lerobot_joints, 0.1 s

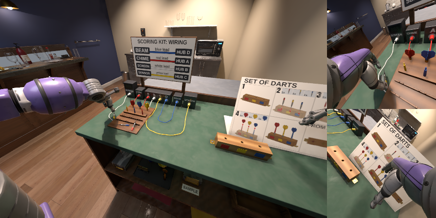R joints -37 141 53 65 131 -46 -25, 665 -238 164, 0 0 -100, 82 58 0, 96, tips 15 -12 123, 21 106 124, 4 106 125, -13 107 122. L joints 110 98 -93 102 47 -60 86, 434 604 68, 20 1 -98, -43 -90 -10, 13, tips 17 -28 106, 17 -67 108, 6 -44 74, -10 -40 66. Torso joints 415. Base. Head 35 35. Camera 165 50 434, 68 47 -57, 57 -82 0
{"right_j1.pos": -37.4, "right_j2.pos": 140.7, "right_j3.pos": 53.3, "right_j4.pos": 65.1, "right_j5.pos": 131.0, "right_j6.pos": -46.4, "right_j7.pos": -24.8, "right_grip.pos": 100, "right_thumb_x.pos": 14.9, "right_thumb_y.pos": -12.1, "right_thumb_z.pos": 123.0, "right_index_x.pos": 21.1, "right_index_y.pos": 105.7, "right_index_z.pos": 124.2, "right_middle_x.pos": 4.0, "right_middle_y.pos": 106.4, "right_middle_z.pos": 125.3, "right_ring_x.pos": -12.5, "right_ring_y.pos": 106.7, "right_ring_z.pos": 121.6, "left_j1.pos": 110.5, "left_j2.pos": 98.2, "left_j3.pos": -93.2, "left_j4.pos": 102.1, "left_j5.pos": 47.2, "left_j6.pos": -59.9, "left_j7.pos": 86.5, "left_grip.pos": 14, "left_thumb_x.pos": 17.3, "left_thumb_y.pos": -27.5, "left_thumb_z.pos": 106.4, "left_index_x.pos": 17.3, "left_index_y.pos": -67.5, "left_index_z.pos": 107.9, "left_middle_x.pos": 6.4, "left_middle_y.pos": -43.8, "left_middle_z.pos": 74.2, "left_ring_x.pos": -10.0, "left_ring_y.pos": -40.0, "left_ring_z.pos": 66.0, "t1.pos": 415.1, "forward.pos": 0.0, "left.pos": 0.0, "turn_left.pos": 0.0, "pan.pos": 34.9, "tilt.pos": 34.6}

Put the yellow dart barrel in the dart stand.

{"right_j1.pos": -37.5, "right_j2.pos": 140.7, "right_j3.pos": 53.3, "right_j4.pos": 65.1, "right_j5.pos": 131.0, "right_j6.pos": -46.4, "right_j7.pos": -24.8, "right_grip.pos": 100, "right_thumb_x.pos": 14.9, "right_thumb_y.pos": -12.0, "right_thumb_z.pos": 123.1, "right_index_x.pos": 21.1, "right_index_y.pos": 105.6, "right_index_z.pos": 124.3, "right_middle_x.pos": 3.9, "right_middle_y.pos": 106.3, "right_middle_z.pos": 125.3, "right_ring_x.pos": -12.6, "right_ring_y.pos": 106.7, "right_ring_z.pos": 121.6, "left_j1.pos": 112.3, "left_j2.pos": 99.6, "left_j3.pos": -95.6, "left_j4.pos": 100.0, "left_j5.pos": 51.1, "left_j6.pos": -52.5, "left_j7.pos": 74.8, "left_grip.pos": 9, "left_thumb_x.pos": 17.3, "left_thumb_y.pos": -30.5, "left_thumb_z.pos": 106.4, "left_index_x.pos": 17.3, "left_index_y.pos": -62.5, "left_index_z.pos": 107.9, "left_middle_x.pos": 6.4, "left_middle_y.pos": -43.7, "left_middle_z.pos": 73.9, "left_ring_x.pos": -10.0, "left_ring_y.pos": -40.0, "left_ring_z.pos": 65.4, "t1.pos": 415.3, "forward.pos": 0.0, "left.pos": 0.1, "turn_left.pos": 0.0, "pan.pos": 34.7, "tilt.pos": 34.6}
